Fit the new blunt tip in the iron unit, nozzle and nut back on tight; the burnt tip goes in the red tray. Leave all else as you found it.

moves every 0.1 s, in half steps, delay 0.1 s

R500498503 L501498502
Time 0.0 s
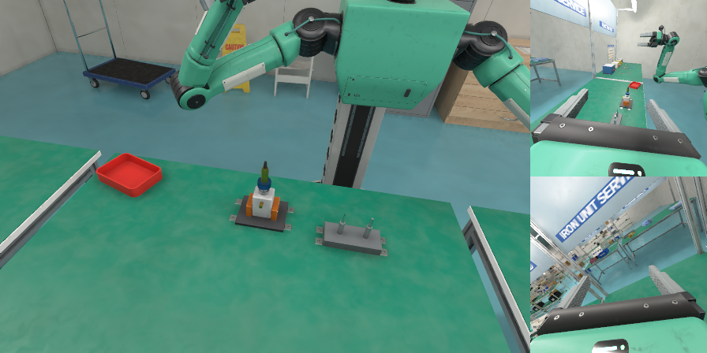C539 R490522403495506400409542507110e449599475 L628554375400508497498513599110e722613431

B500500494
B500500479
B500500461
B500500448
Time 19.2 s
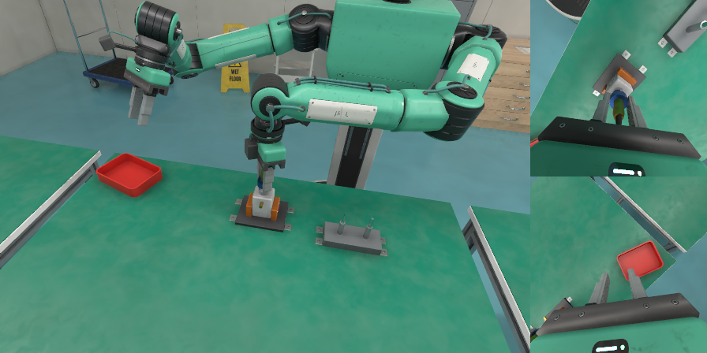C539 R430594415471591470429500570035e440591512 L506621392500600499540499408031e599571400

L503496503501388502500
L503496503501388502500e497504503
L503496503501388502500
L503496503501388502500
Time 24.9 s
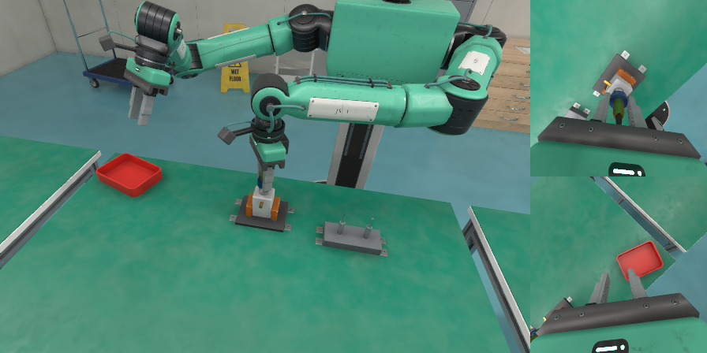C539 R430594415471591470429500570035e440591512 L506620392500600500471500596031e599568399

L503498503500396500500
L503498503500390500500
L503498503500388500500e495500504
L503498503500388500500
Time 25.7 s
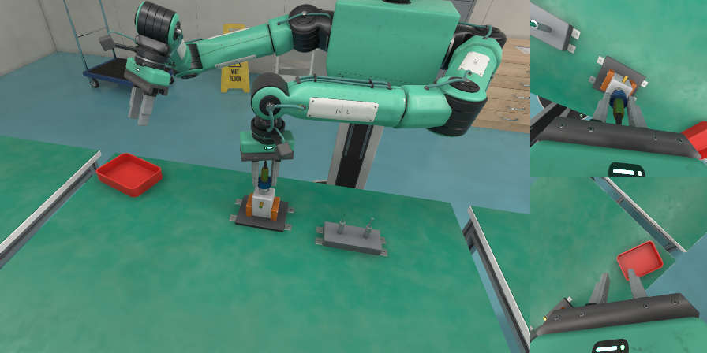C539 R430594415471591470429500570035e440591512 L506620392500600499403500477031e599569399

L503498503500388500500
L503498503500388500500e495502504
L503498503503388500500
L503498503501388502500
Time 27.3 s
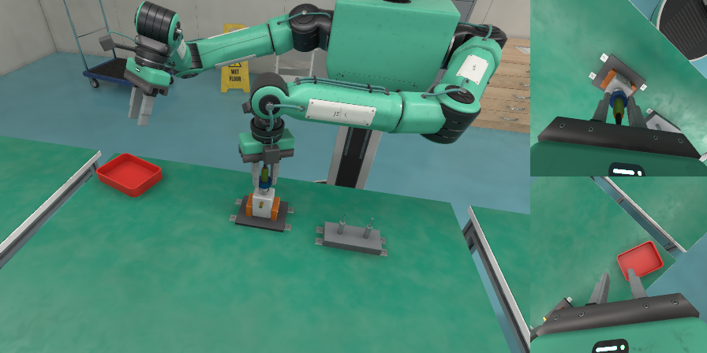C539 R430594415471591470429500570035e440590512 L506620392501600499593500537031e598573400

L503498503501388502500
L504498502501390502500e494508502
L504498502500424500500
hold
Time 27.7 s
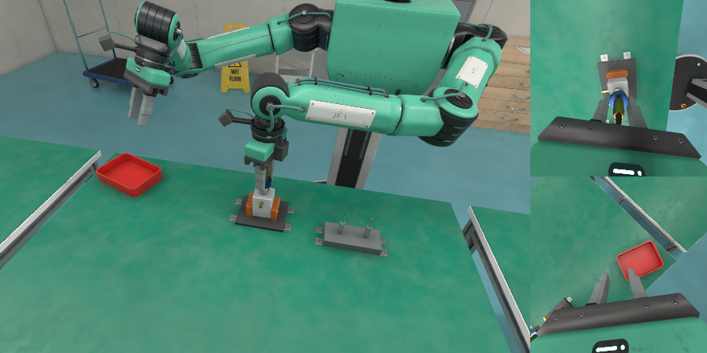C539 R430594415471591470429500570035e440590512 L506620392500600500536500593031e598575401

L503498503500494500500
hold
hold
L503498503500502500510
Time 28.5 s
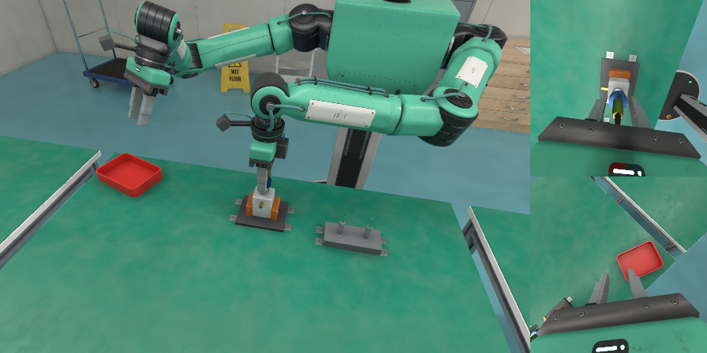C539 R430594415471591470429500570035e440590512 L506620393500600500523500597041e598575401

L503498500498536501500
L501498502500580500500
L501496502500606500500
L503496503500612500500e498490501
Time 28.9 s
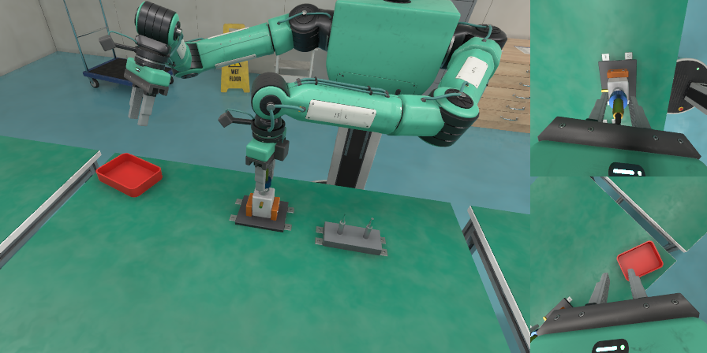C539 R430594415471591470429500570035e440590512 L506620392500600500549500587039e598575401

L504498502500612500500
L503498500500612500500
L503498500500612500500e494490502
L503498500500612500500
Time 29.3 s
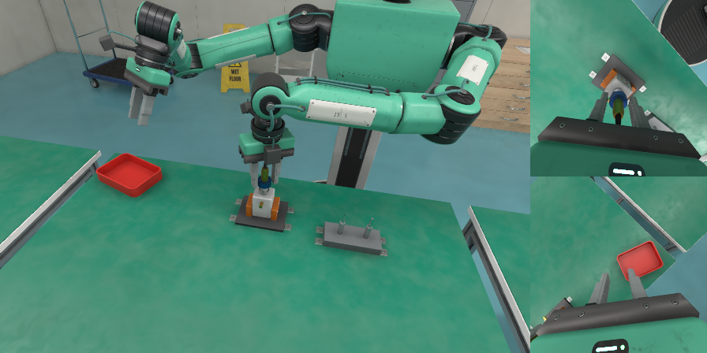C539 R430594415471591470429500570035e440591512 L506620392500600500597500523039e598573400

L503496500498612501500
L503498503498612501500e496494501
L503498503500612500500
L504498502500612500500
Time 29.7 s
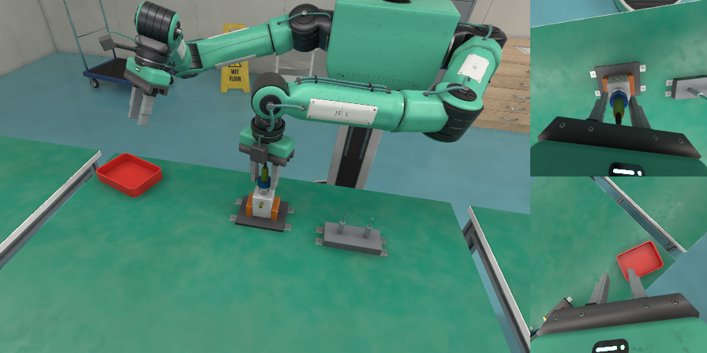C539 R430594415471591470429500570035e440591512 L506620392500600500583500444039e599571400

L503498500500610500500e497492503
L503498500500610500500
L501496502498612501500
L503498503498612501500e494496502
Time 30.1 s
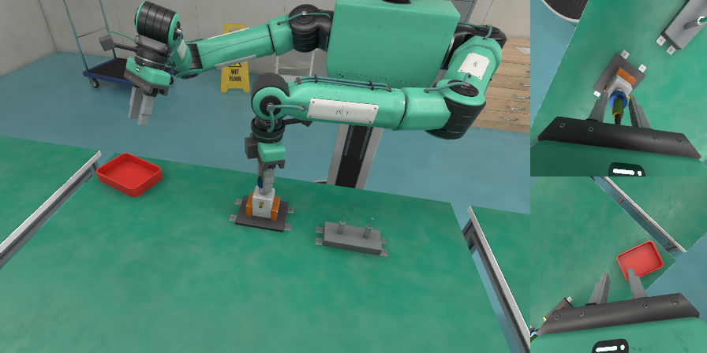C539 R430594415471591470429500570035e440591512 L506620392500600500516500401039e599570400

L504498502499612498500
L503498503500612500500
L501498502500612500500e495494504
L503498500498612501500
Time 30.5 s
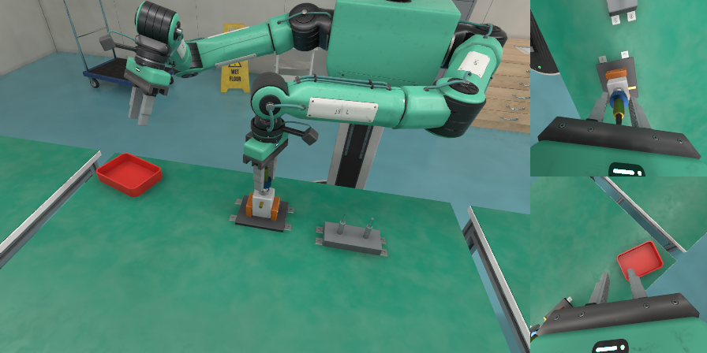C539 R430594415471591470429500570035e440590512 L506620393500600500439500421039e599569400

L503496500498612501500
L504496502498612501500
L503498503500612500500e495492504
L503500503500612500500
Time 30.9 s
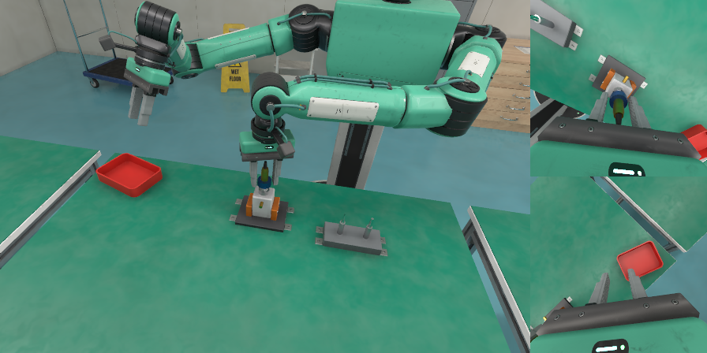C539 R430594415471591470429500570035e440591512 L506620392500600500400500492039e599568399

L501498502498612501500
L503498500498612501500
L503496500500610500500e495494504
L503498500500608500500
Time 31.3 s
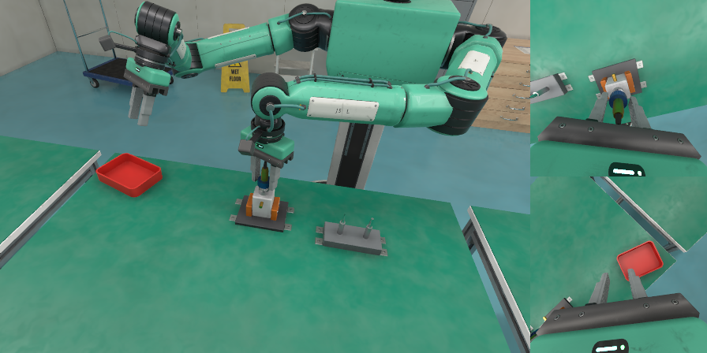C539 R430594415471591470429500570035e440590512 L506620392500600500426500568039e599568399

L503498503498576501500
hold
L504498502500506500500
L503498500500500500484
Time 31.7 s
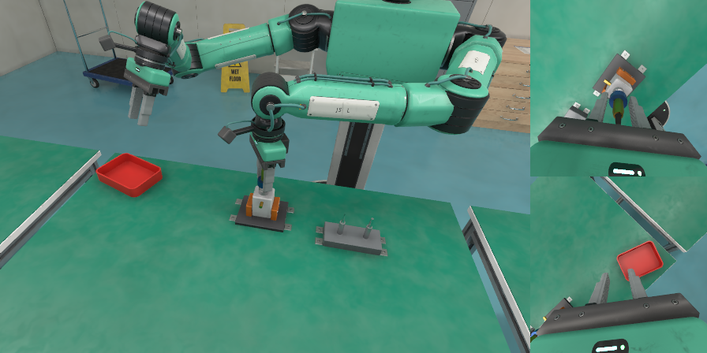C539 R430594415471591470429500570035e440591512 L506620393500600500471500596039e599567399

hold
hold
hold
L501498502500496500500
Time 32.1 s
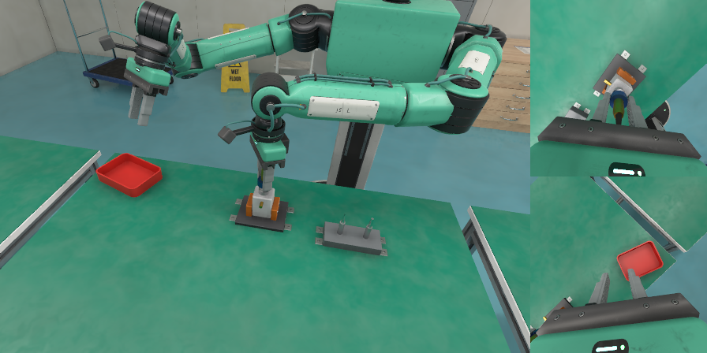C539 R430594415471591470429500570035e440591512 L506620392500600500471500596031e599567399

L501498502500462500500
L501498502500420500500
L501498502500394500500e494504505
L501498502501388502500
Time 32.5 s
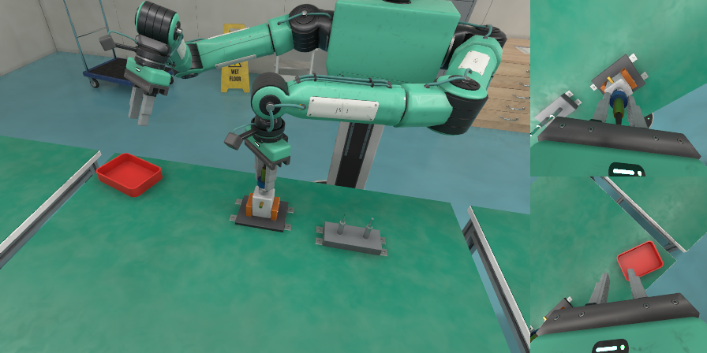C539 R430594415471591470429500570035e440591512 L506620392500600500438501578031e599568399

L501498502501388502500e497502503
L503498500500388500500
L503498500500388500500
L503498500501388502500e498500501
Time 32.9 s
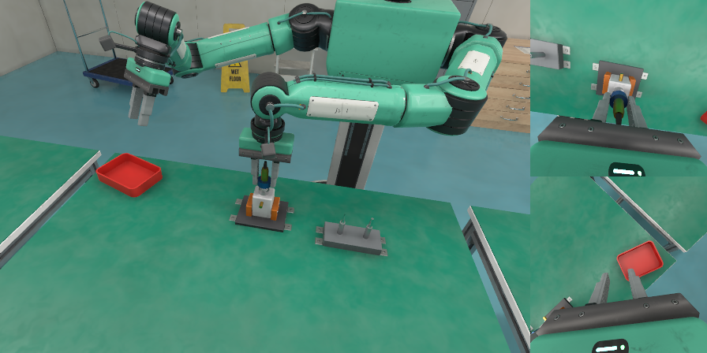C539 R430594415471591470429500570035e440590512 L506620392500600500400500507031e599568400

L503498500501388502500
L503498500500388500500
L503498500500388500500
L504498502500388500500
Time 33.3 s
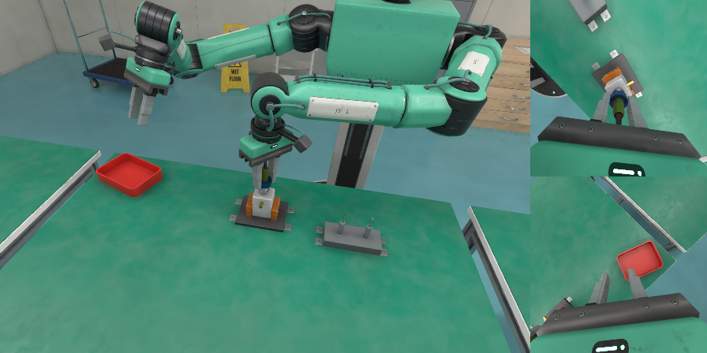C539 R430594415471591470429500570035e440591512 L506620392500600500427500432031e599568400

L504498502500388500500e493502504
L504496502501388502500
L504496502501388502500
L504496502500388500500e495502504
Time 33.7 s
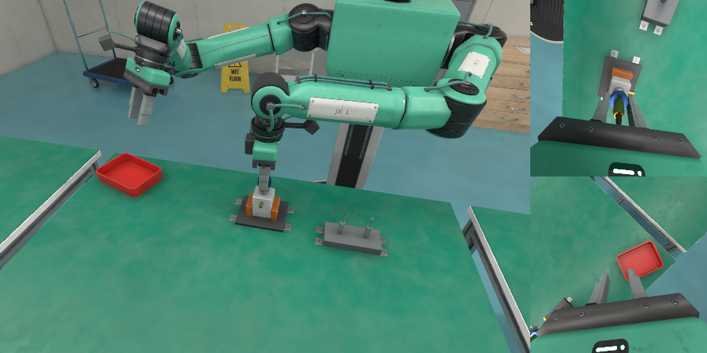C539 R430594415471591470429500570035e440590512 L506620392500600500500500400031e599569399

L504496502502388499500
L504496502503388500500
L503496503501388502500
L503496503500388500500e497506505
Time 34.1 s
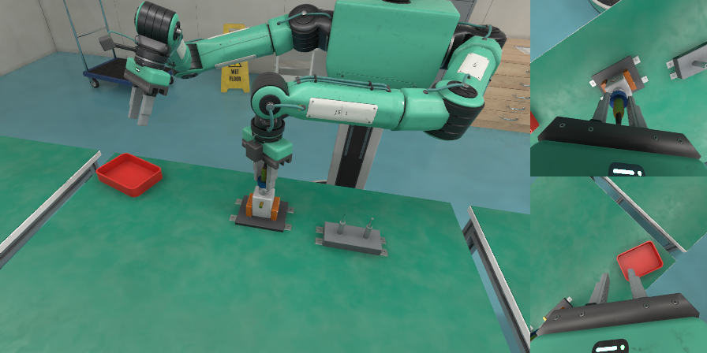C539 R430594415471591470429500570035e440591512 L506620392500600500573500432031e599570400

L503496503501388502500
L503496503501388502500
L504496502501388502500e497506503
L503496503501388502500
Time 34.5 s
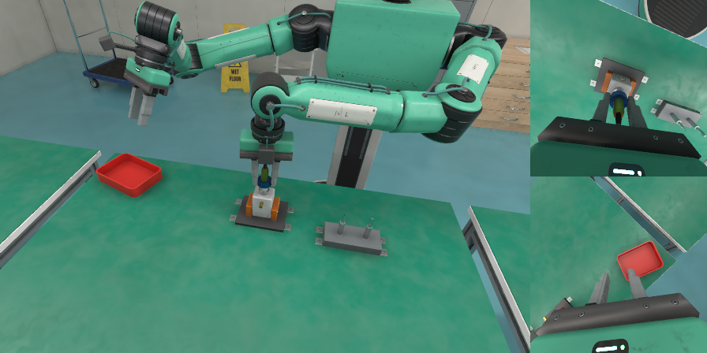C539 R430594415471591470429500570035e440591512 L506620392500600500600500508031e599572400

L503496503500388500500
L503496503500388500500e494504505
L503496503501388502500
L503496503501392502500
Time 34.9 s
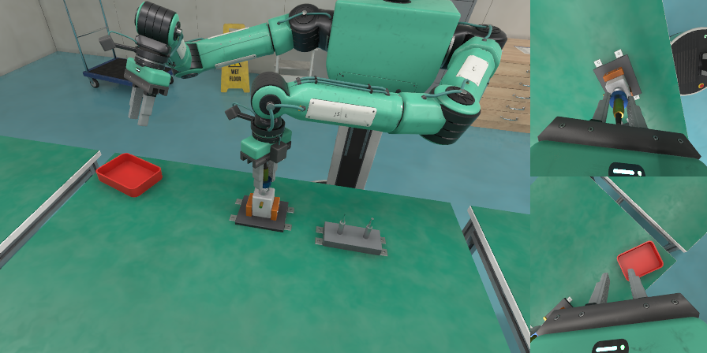C539 R430594415471591470429500570035e440590512 L506620392500600500562500578031e598573400

L503496503500426500500
L503496503500468500500
hold
hold
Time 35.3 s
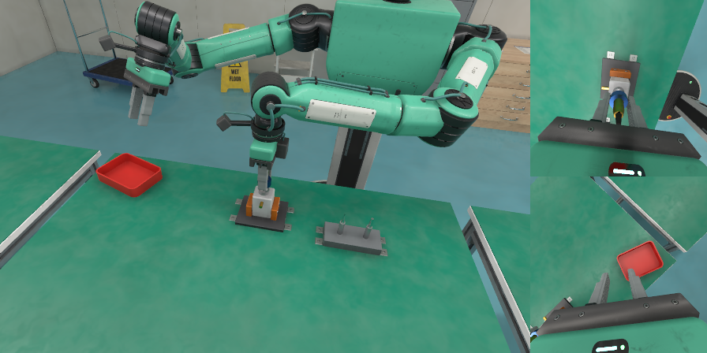C539 R430594415471591470429500570035e440590512 L506620392500600500523500597031e598575401

L503498503500502500510
L503498503500500500508
L503498500
hold
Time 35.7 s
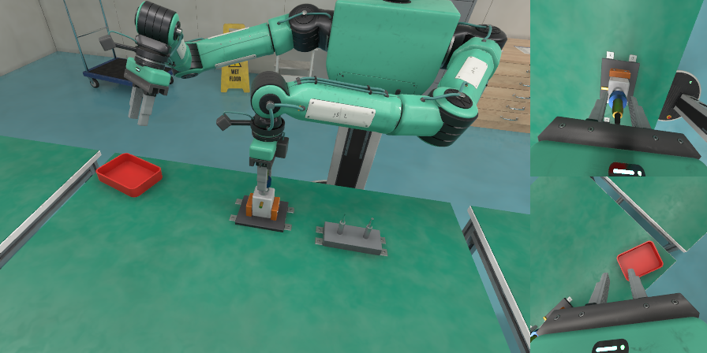C539 R430594415471591470429500570035e440590512 L506619393500600499523500597039e598575401

L503498500501504502500
L504498502501538502500
L504498502500580500500e496490501
L503498500498606501500
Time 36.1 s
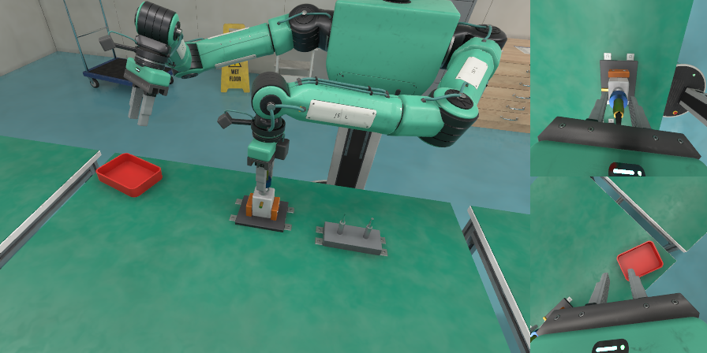C539 R430594415471591470429500570035e440591512 L506620392500600500541500591039e598575400

L501496502498612501500
L504496502500612500500e498488501
L503498503500612500500
L503498500500612500500
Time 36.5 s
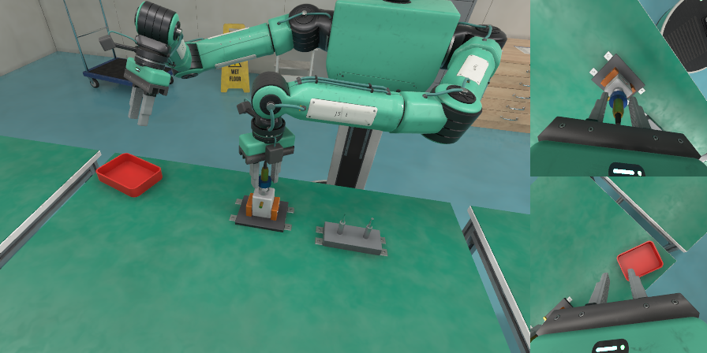C539 R430594415471591470429500570035e440591512 L506619392500600500594500533039e599573400

L501498502500612500500
L501498502498610501500e491490502
L503498503498610501500
L504498502498612501500
